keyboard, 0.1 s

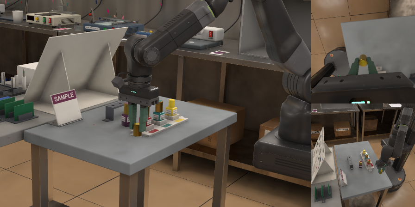R -33 468 1418, 0 100 0, -82 0 57, 24. Base. Camera 1330, 1 27 96, 100 -4 0

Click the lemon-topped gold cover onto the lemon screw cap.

> d7 r14 w17 x23
